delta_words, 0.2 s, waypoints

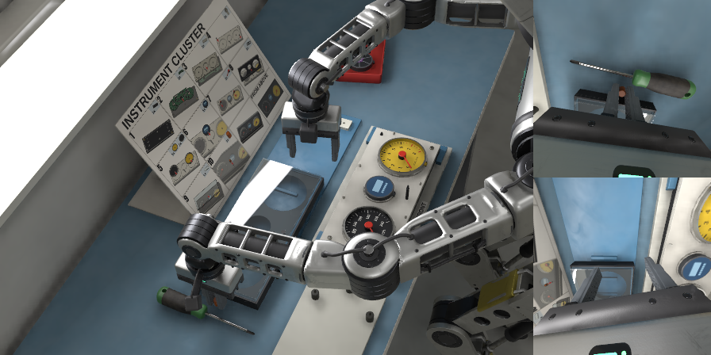R 1 1177 1027, 1 100 0, 98 -1 -20, 76. L -195 1229 720, 0 100 0, -90 0 43, 12. Base. Camera 1245, -6 77 63, 100 8 0

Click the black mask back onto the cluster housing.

R left 26 down 5 away 14 cw 8 tipleft 1 L right 0 close 4 B500500500
